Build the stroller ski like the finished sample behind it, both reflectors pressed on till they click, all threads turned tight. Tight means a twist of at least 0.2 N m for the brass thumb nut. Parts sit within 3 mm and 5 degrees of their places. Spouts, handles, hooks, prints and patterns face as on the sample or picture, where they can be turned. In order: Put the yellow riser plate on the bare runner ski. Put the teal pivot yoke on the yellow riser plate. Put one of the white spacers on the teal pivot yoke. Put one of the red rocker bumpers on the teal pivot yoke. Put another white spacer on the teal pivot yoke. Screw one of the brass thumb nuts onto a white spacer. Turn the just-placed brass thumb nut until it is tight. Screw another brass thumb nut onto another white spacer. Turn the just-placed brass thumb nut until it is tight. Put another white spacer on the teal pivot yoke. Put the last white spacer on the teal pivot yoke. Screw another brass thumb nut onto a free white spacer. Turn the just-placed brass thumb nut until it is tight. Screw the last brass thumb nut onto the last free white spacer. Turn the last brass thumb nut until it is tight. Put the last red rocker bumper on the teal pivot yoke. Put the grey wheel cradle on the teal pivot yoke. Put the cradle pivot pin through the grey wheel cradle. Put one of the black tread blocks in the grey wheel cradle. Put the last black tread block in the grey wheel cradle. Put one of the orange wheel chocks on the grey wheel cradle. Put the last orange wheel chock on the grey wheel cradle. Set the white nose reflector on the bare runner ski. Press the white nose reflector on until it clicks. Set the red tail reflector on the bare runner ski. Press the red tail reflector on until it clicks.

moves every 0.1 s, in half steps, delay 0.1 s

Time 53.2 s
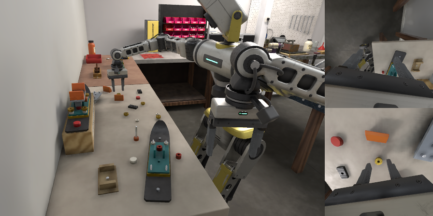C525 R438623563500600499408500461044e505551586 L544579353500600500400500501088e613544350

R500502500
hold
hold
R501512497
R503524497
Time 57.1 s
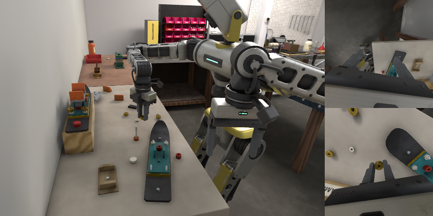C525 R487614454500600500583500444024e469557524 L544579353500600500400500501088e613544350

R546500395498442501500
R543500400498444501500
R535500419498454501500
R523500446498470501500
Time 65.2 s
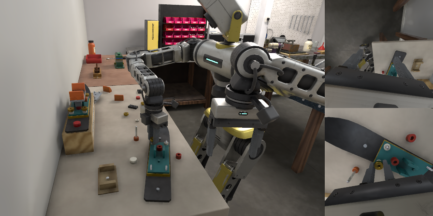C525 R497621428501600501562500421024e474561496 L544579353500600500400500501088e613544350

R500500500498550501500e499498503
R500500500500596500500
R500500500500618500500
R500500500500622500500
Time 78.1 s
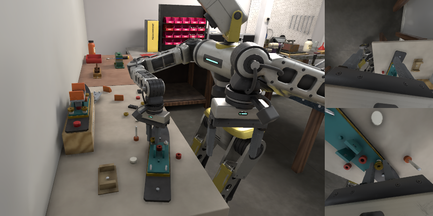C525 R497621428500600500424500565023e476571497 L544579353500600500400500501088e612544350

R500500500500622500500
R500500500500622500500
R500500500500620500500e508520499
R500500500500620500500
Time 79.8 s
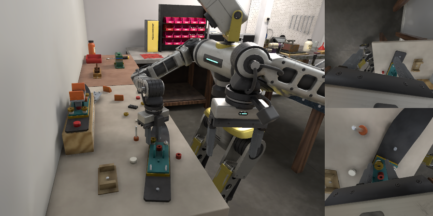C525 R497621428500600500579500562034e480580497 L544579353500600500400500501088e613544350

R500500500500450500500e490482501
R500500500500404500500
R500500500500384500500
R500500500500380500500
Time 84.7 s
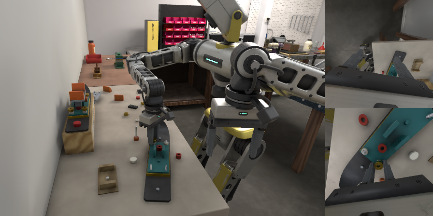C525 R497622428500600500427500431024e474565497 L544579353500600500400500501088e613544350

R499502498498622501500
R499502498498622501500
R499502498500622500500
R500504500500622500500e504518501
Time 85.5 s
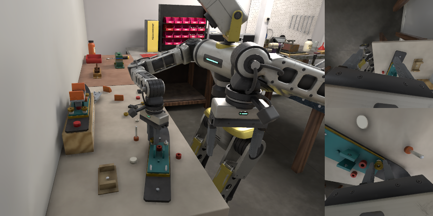C525 R497622428500600500450500586024e476572497 L544579353500600500400500501088e613544350

R498514501500622500500
R498516501500618500500
R499516503500602500500
R499516503500580500500
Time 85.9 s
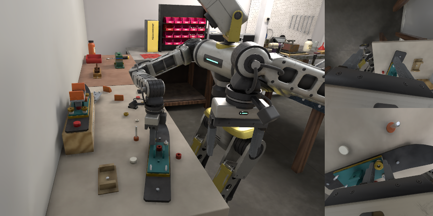C525 R497622428500600500530500595024e478576497 L544579353500600500400500501088e613544350

R499516503502560499500
R499516503502544499500
R499516503502530499500
R499514503500520500500
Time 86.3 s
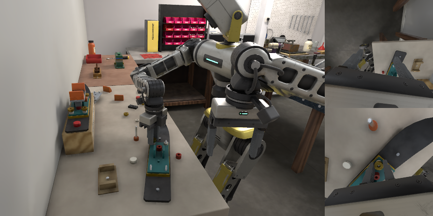C525 R497622428500600500560500580024e479579497 L544579353500600500400500501088e613544350

hold
R499514503502504499500
hold
hold
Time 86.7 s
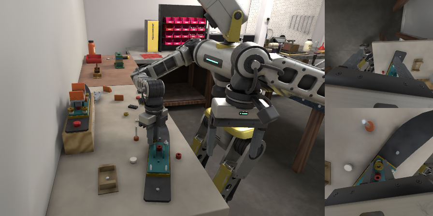C525 R497622428500600500564500577023e479579497 L544579353500600500400500501088e613544350

R499514503502512499500e501502502
R499514503502524499500e501502502
R501514502501522502500
R501512502501514502500
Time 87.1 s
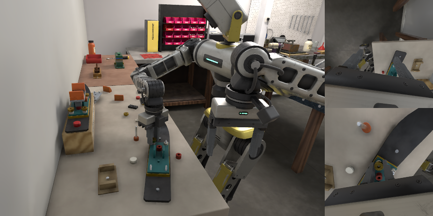C525 R497622428500600500574500568023e479579497 L544579353500600500400500501088e613544350

R501512502502506499500
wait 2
R501506502
R501502502
hold
R501502502500498500512
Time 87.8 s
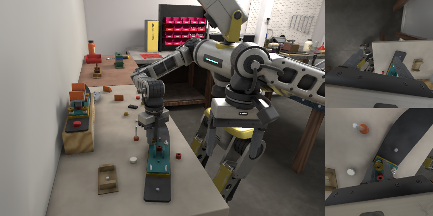C525 R497622428500600500576500565022e480580497 L544579353500600500400500501088e613544350

hold
R500500500500490500500
R500500500502450499500
R500500500502404499500
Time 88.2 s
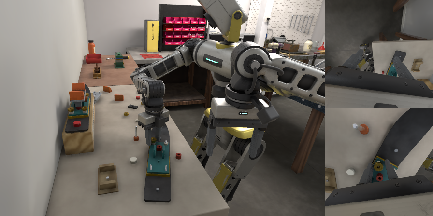C525 R497622428499600500571500571034e479579497 L544579353500600500400500501088e613544350

R500500500500382500500
R500500500500380500500
R499500498500378500500e488472502
R500500500500378500500
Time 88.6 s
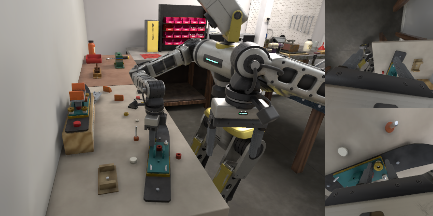C525 R497622428499600500494500600034e477574497 L544579353500600500400500501088e613544350

R498500501500378500500
R500500500502378499500
R500498500502380499500
R500500500500386500500e494478500
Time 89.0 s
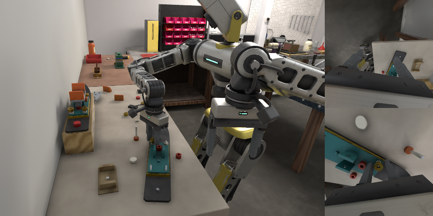C525 R497622428499600500418500557034e476570497 L544579353500600500400500501088e612544350

R500500500500416500500
R500500500500452500466
R500500500500480500500
R500500500500494500500
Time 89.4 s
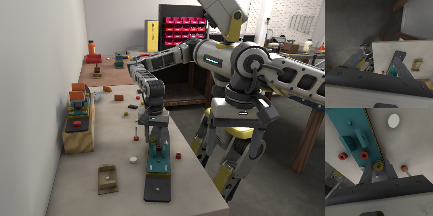C525 R497622428500600500400500508034e475567497 L544579353500600500400500501088e612544350

hold
hold
hold
hold
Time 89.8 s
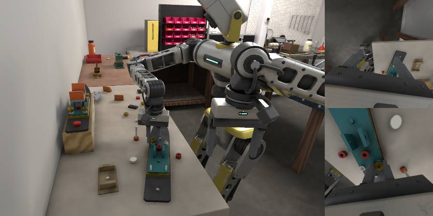C525 R497622428500600500400500507022e475567497 L544579353500600500400500501088e613544350

hold
R500502500
R500504500
R500508500
R500512500
R500514500500504500500
R500514500500522500500
R500516500500540500500
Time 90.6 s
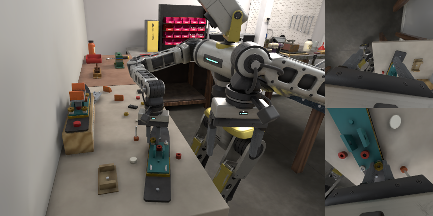C525 R497622428499600499401499513022e475568497 L544579353500600500400500501088e613544350

R500514500502540499500
R500514500501530497500
hold
R500514500500508500500
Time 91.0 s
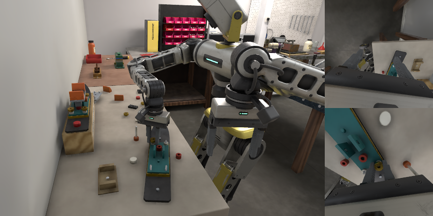C525 R497622428500600500405500532022e475569497 L544579353500600500400500501088e613544350

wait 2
R500508500
R500504500
hold
R500502500500504500512
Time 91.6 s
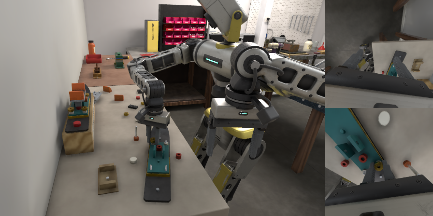C525 R497622428499600499405500533022e475569497 L544579353500600500400500501088e613544350

hold
hold
hold
R500498500
R501484502
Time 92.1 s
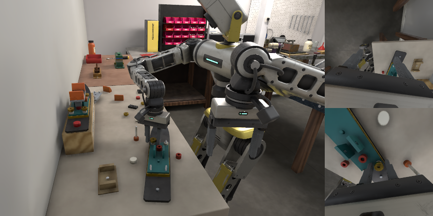C525 R497623428499600499406500534034e475569497 L544579353500600500400500501088e613544350

R500464506500498500500
R493442523500496500500
R486430547500494500500
R479446578500490500500e473466574
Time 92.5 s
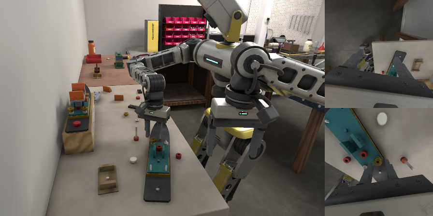C525 R496613431499600499405500532034e473564501 L544579353500600500400500501088e613544350

R474472601502486499500e476480600
R467490612502486499500
R466500614502484499510
R464502615500484500500
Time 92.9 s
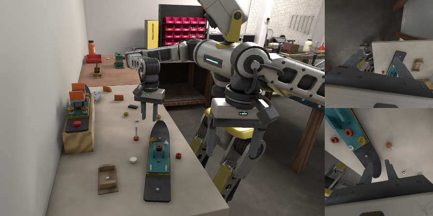C525 R490608453499600499403499523034e469561525 L544579353500600500400500501088e613544350

R464502615500484500500
R464500615502484499500
R468502615502486499500
R470500615502486499500
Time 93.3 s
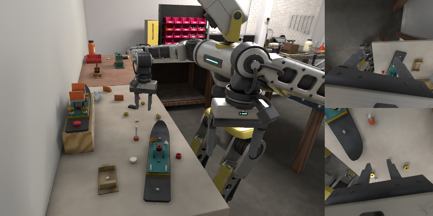C525 R482608477500600499401500511044e476560553 L544579353500600500400500501088e613544350

R472500616502484499500
R474500616502484499500
R479504616500484500500
R490522619500486500500
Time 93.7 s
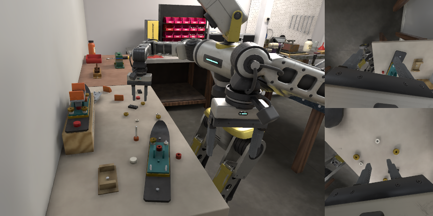C525 R476608502500600499400500500044e492555576 L544579353500600500400500501088e613544350

R501540620500486500500
R509558611502486499500
R513566592503488501500
R511550560501492502500
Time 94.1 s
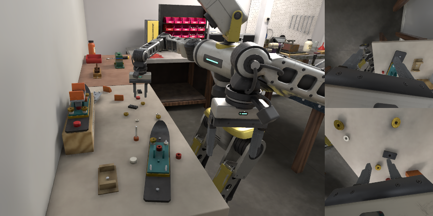C525 R477618526500600499401500490044e512548590 L544579353500600500400500501088e613544350

R505526530500496500500
R501510510
hold
hold
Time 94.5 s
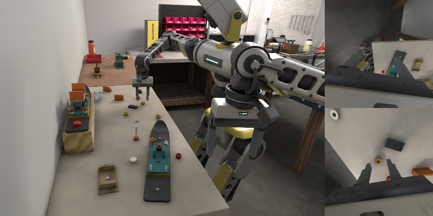C525 R478623532500600499401500487044e515546591 L544579353500600500400500501088e613544350

hold
R502512499
R504524499503500501500
R502530499
R502528499
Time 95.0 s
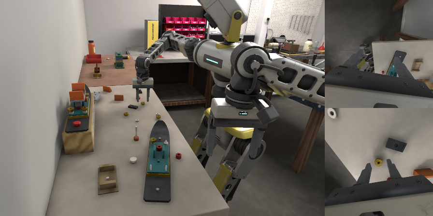C525 R479626532500600500401500487044e513547590 L544579353500600500400500501088e613544350

R500518500
R500506500
hold
hold
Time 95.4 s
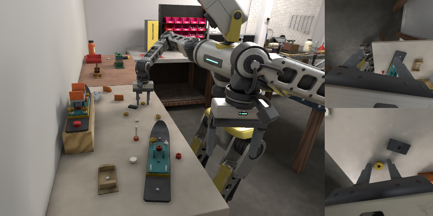C525 R479629532500600500401500487044e513548590 L544579353500600500400500501088e612544350

R500500500500500500460
R500500500500500500460
R500500500500500500476
hold
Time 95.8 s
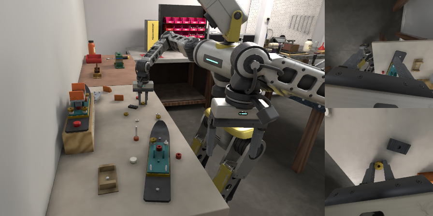C525 R479629532500600500401500487024e513548590 L544579353500600500400500501088e612544350

R499490490500492500500
R495474472500482500500
R488452445500462500500
R482430413499440498500
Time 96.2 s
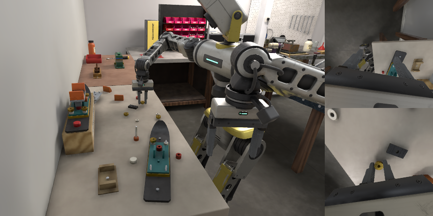C525 R477624526499600500404500472024e509550588 L544579353500600500400500501088e612544350

R483432394499426498500e410530443
R491456389500420500500
R507480391500418500500
R522494394500418500500
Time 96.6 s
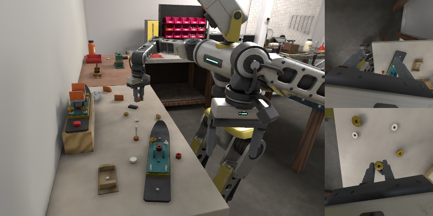C525 R476614503500600500435501424024e490556574 L544579353500600500400500501088e612544350

R532498397498420501500
R537500400498420501500
R542500402500418500500e445514402
R544500404500418500500e453508393
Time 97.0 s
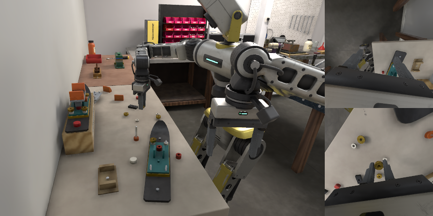C525 R484613481500600500491500400024e476561553 L544579353500600500400500501088e612544350

R549500404500418500500
R553500405499418498500
R553500405499418498500
R553500405498420501500
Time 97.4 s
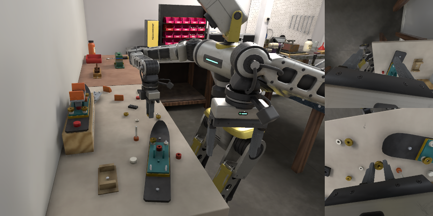C525 R495613461500600501550501413024e470563528 L544579353500600500400500501088e612544350

R553500405498420501500
R551500406499418498500
R546500407499420498500
R541500411498424501500
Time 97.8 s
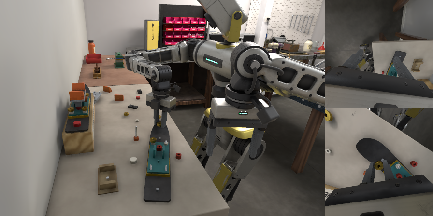C525 R505614441500600501590500457024e472562504 L544579353500600500400500501088e612544350

R532498429498440501500
R519498456500462500500
R508500479500482500500
R502500493
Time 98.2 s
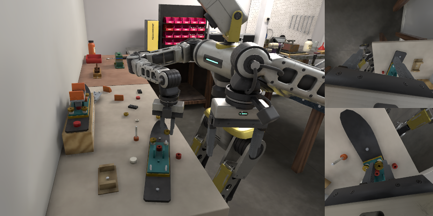C525 R510613430500600501599500487024e475561492 L544579353500600500400500501088e612544350

hold
hold
hold
R499500498499486498500
R499500496499470498500
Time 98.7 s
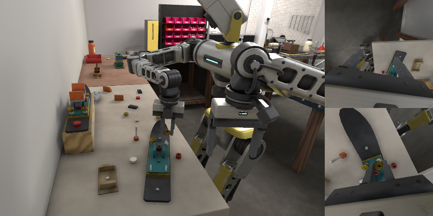C525 R510613430500600501599500488024e475561492 L544579353500600500400500501088e612544350

R496500495498456501500
R496502493498450501500
R498508494500452500500
R498516494500458500500
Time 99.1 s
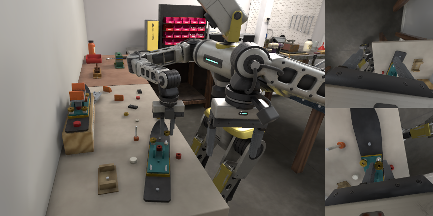C525 R509614428500600500598500521024e475561492 L544579353500600500400500501088e612544350

R499522496500474500500
R500526500
R500524500
R498520501500508500500
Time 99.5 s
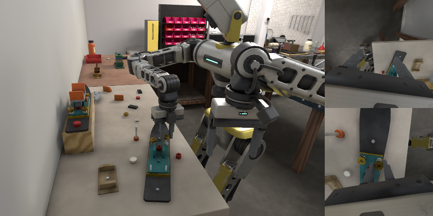C525 R509619428500600500593500536024e476563492 L544579353500600500400500501088e612544350

R500512500500538500500
R500504500500572500500e501506502
R500504500500600500500
R500504500500616500500
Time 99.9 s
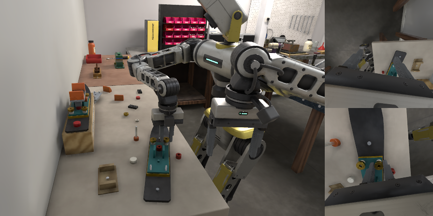C525 R509620428500600500600500501024e476565492 L544579353500600500400500501088e612544350

R498502501500622500500
R498502501500624500500
R498502501500624500500
R498502501500624500500
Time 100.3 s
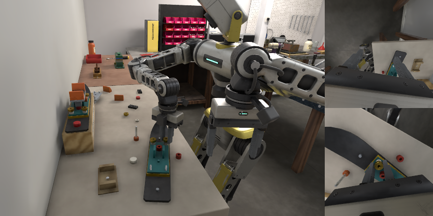C525 R509620428500600500564500423024e477569493 L544579353500600500400500501088e613544350

R498502501500624500500
R498502501500622500500
R498502501500622500500
R499502503500624500500
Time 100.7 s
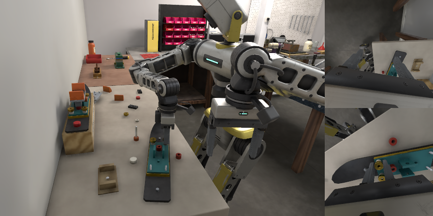C525 R509620428500600500480500402024e479574493 L544579353500600500400500501088e613544350

R499502503500624500500e506516500
R500502500500624500500e500498500
R500502500500622500500
R501502502500622500500e498496501
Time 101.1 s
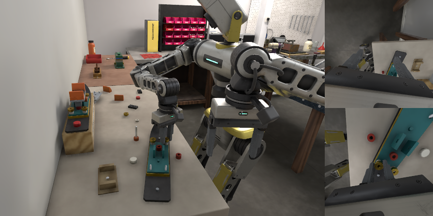C525 R509620428500600500410500456024e480576493 L544579353500600500400500501088e613544350

R501502502500622500500
R501502502500622500500e502504499
R501502502500622500500e498498501
R500502500500622500500
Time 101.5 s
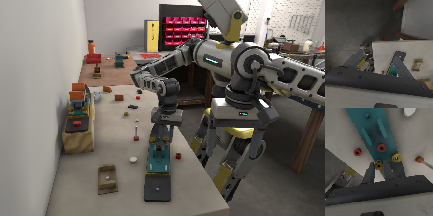C525 R509620428500600500410500543024e480576493 L544579353500600500400500501088e613544350

R500502500500622500500e498496501
R500502500500622500500
R502502499500622500500e500500500
R502502499500622500500e498498501
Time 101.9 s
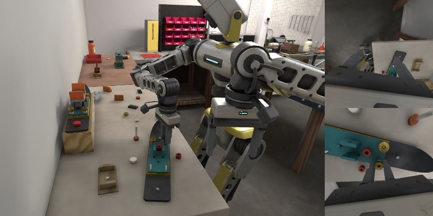C525 R509621428500600500478500597024e480576493 L544579353500600500400500501088e612544350

R500502500500620500500
R500502500500614500500
R500502500500582500500
R500502500500546500500
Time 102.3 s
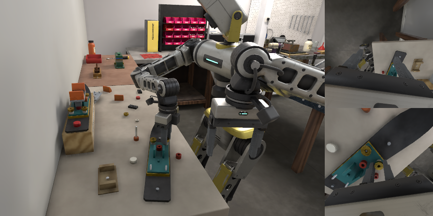C525 R509621428500600500558500582024e481579493 L544579353500600500400500501088e612544350

R500502500500520500500
hold
hold
R499502498500500500510
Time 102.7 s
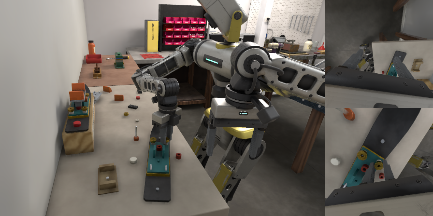C525 R509621428500600500568500573024e481580493 L544579353500600500400500501088e612544350

hold
hold
hold
R500498500500490500500
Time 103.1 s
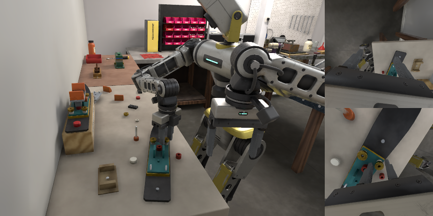C525 R509621428500600500569500573034e481580493 L544579353500600500400500501088e612544350

R500498500500448500500e492482501
R500500500500404500500
R500500500500384500500
R500500500500380500500
